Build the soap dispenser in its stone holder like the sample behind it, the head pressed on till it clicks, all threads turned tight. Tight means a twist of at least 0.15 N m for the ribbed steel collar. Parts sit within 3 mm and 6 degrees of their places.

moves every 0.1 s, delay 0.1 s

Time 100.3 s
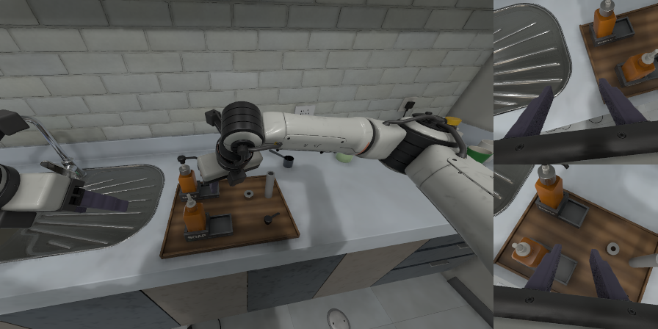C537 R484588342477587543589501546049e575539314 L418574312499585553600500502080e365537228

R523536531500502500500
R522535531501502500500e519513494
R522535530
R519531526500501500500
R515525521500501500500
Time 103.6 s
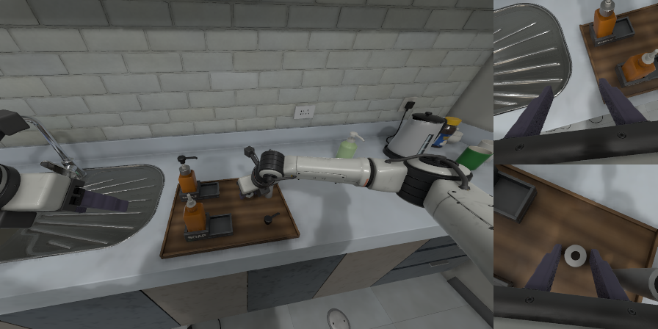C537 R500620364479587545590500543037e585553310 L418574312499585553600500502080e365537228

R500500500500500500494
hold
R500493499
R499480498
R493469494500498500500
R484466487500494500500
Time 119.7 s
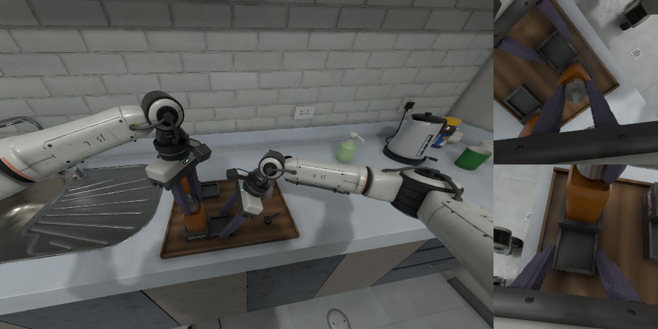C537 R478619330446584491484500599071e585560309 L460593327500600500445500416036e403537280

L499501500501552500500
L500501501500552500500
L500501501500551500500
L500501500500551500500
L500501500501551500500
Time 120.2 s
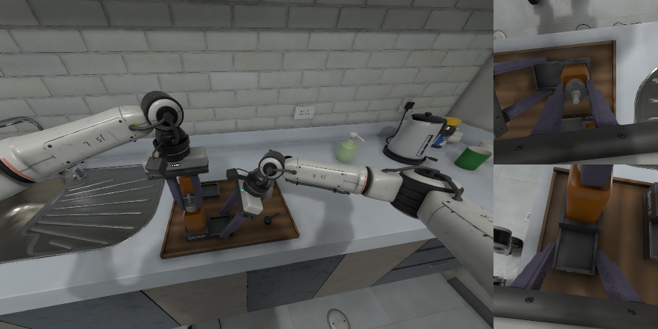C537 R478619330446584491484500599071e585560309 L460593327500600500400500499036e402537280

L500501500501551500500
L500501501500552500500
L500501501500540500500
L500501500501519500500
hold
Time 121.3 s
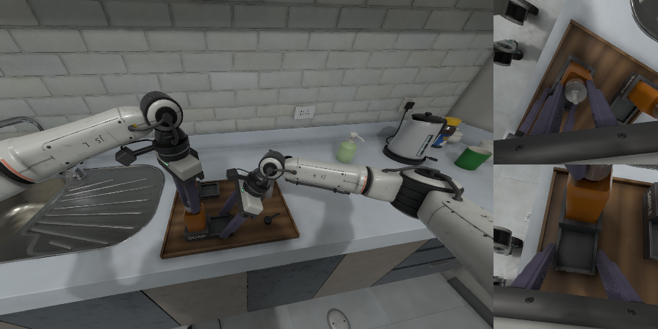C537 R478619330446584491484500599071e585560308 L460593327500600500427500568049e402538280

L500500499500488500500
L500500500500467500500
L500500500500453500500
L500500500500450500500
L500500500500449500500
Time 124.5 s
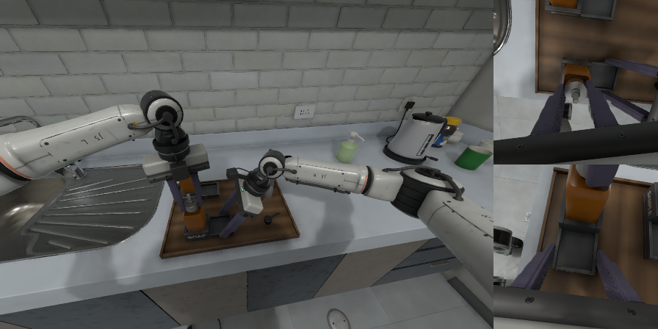C537 R478618330446584491484500599071e585559309 L460592327500600500591500541036e402536280

hold
L500500500500512500500
L500500500500534500490
L500500500500550500500
L500500500501554500500
L500500500501554500500
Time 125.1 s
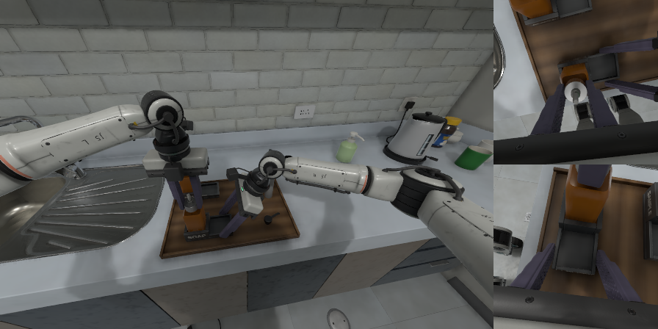C537 R478618330446584491484500599071e585559309 L460592327500600500599500487036e402536280

L500500501500554500500
L500500501500554500500
L500500500500554500500
L500500500501555500500
L500500500500555500500
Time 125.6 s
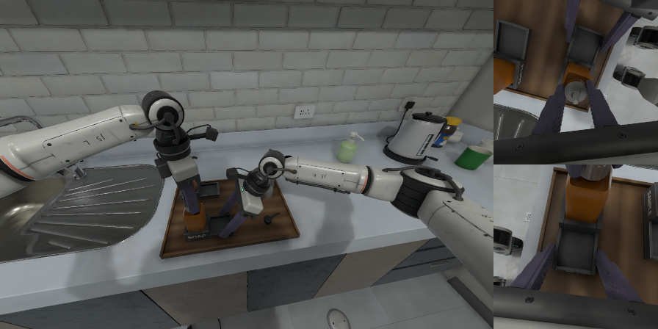C537 R478618330446584491484500599071e585559309 L460593327500600500539500408036e402536280

L500500501500554500500
L500500501500554499500
L500500501500554499500
L500500500501554500500
L500501500501554500500
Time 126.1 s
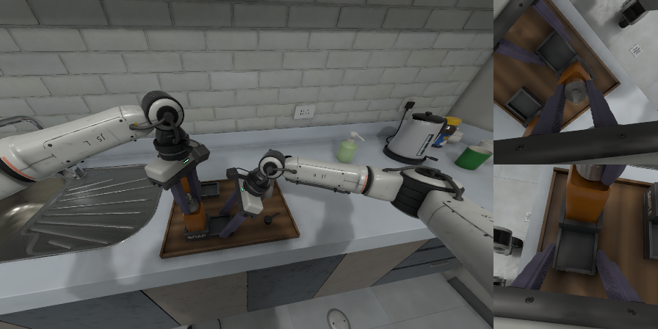C537 R478618330446584491484500599071e585559309 L460593327500600499441499420036e403537280

L500500500500554500500
L500500500500550500500
L500500500500542500500
L500500500500535500500
L500500501500534500500
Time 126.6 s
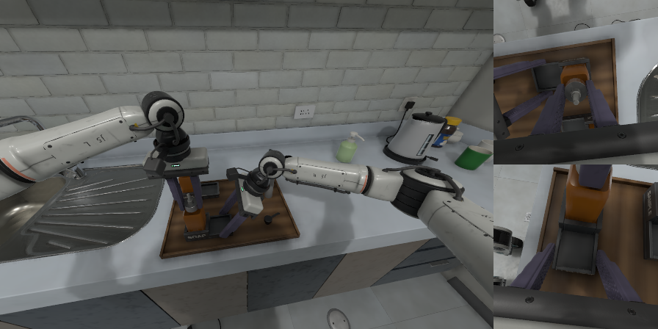C537 R478618330446584491485500599071e585559309 L460593327500600500400500497036e403537280

L500500500500535500500
L500500500500535500500
L500500500500527500500
L500501500500513500490
L501501499500505500490
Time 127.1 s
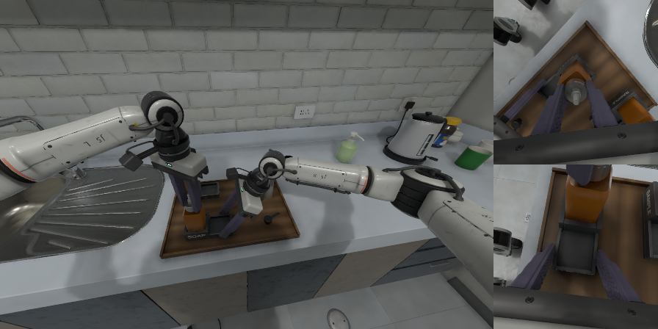C537 R478618330446584492486500599071e585559309 L459593327500600500412500548036e402537280

L501501499500502500490
hold
hold
hold
R500500500500498500515 L500500500500502500515
hold
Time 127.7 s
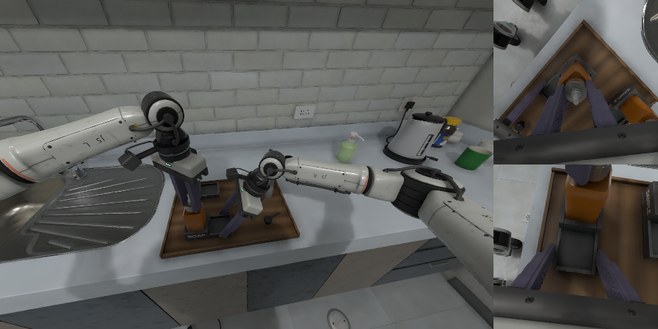C537 R478618330446584492486500599071e585559309 L460593327500600500413499549035e402537280

hold
hold
L500500500
hold
R501494500 L500493500
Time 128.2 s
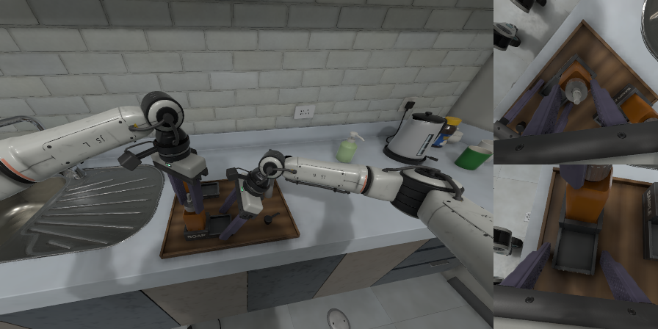C537 R478618330446584491484500599086e585559309 L460593327500600500414500550050e402537280

R503484500 L499479500
R512482501500499499500 L494470498502500500500
R524489502501499498500 L486471494506500500500
R535495503501498498500 L475479491510500500500
R544499504500498497500 L464487487514500500500
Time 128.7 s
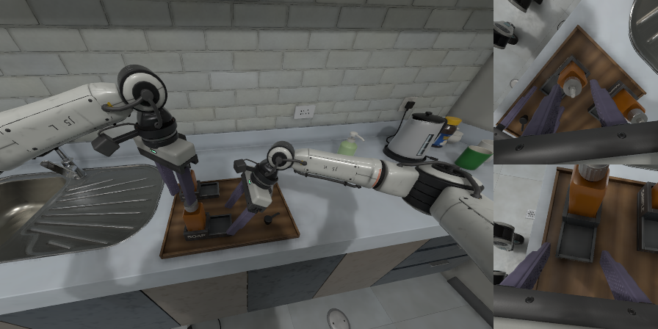C537 R488612331448585491483499598086e592556306 L453580325500600509414495550050e395532275

R548500504500498496500 L458492485517500500500e451501456
R548500504500498496500 L456494484518500500500e453503449
R543500504501498496500 L456493483517500500500e458506444
R534500503500499497500 L457493483516500501500e463509440
R522500502500499498500 L462494486515500501500e472507442
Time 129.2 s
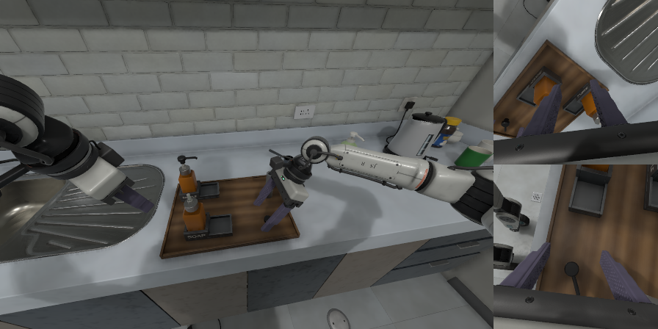C537 R512612333454588491480500598086e606552298 L429576316499591542414478546050e371535246

R509500501 L470496489512500501500
L481497493507500500500
L492499497503500500500
L498500500
L500500500
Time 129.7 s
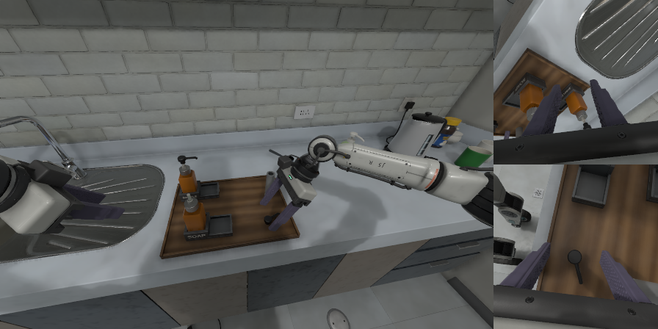C537 R515612333455589490479500598086e607552297 L421575312499584554414472543050e365536230

hold
R500500500500500500460
R500500500500500500460
R500500500500500500460
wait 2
R500500500500500500477
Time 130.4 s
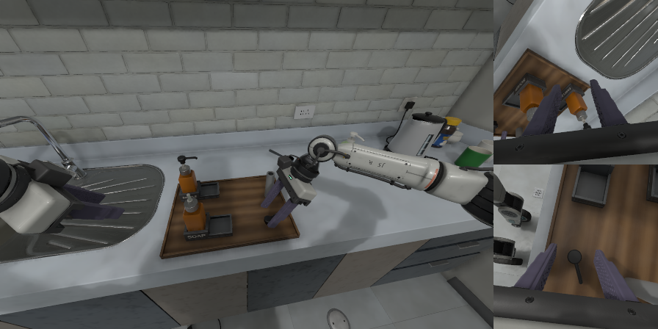C537 R515612333455589490479500598046e607552298 L421574312499585553414472543050e365536230

hold
hold
hold
hold
R500505500
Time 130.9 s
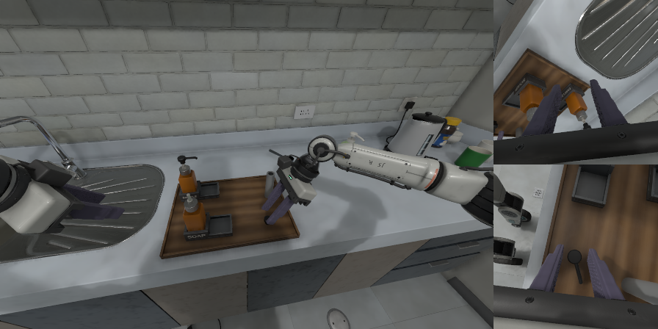C537 R515612333455589490479500598042e607552297 L421574312499585553414472543050e365536230

R501512500
R501516499
R501514500
R500509500
R500504500
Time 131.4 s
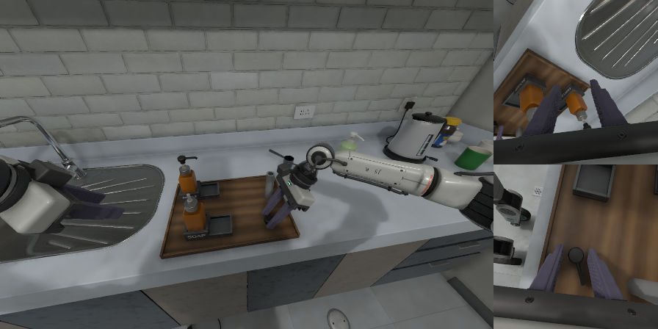C537 R515619333455589490479500598042e607554297 L421574312499585553414472543050e365536230

hold
hold
R500500500500500500460
R500500500500500500460
R500500500500500500460
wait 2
R500500500500500500474
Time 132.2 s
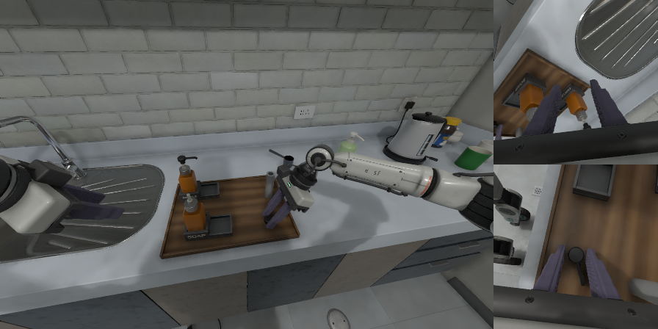C537 R515619333455589491479500598026e607555297 L421574312499585553414472543050e365536230

R500497500
R499485500
R497472500
R488466499500502500500
R477467497500505499500
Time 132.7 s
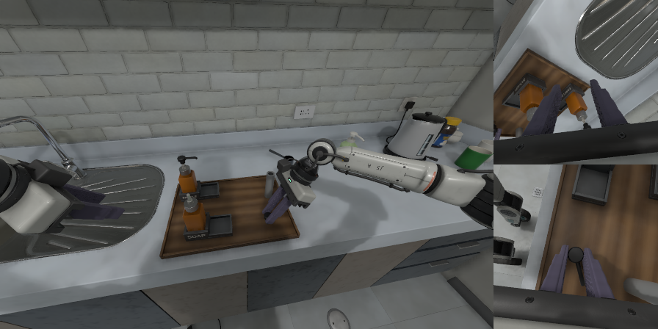C537 R514611333455589491480500598025e606551298 L421574312499585553414472543050e365536230

R466469496500507499500e480486517
R458470496500509499500
R455470496500510499500
R454471496501510500500
R455471496501511500500
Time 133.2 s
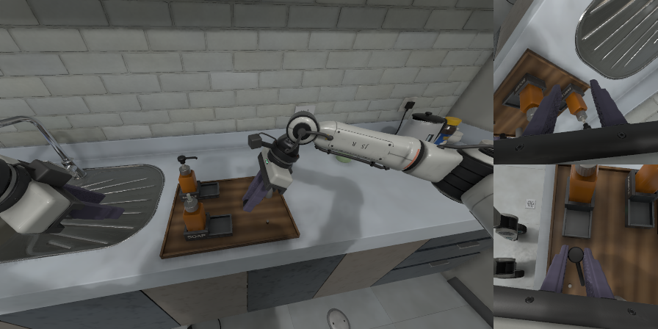C537 R493593331456590498495500600025e591544309 L421574312499585553414472543050e365536230

R455471495501511500500
R455471495501510500500
R456472496500510499500
R459474496500509499500
R464479496501508500500
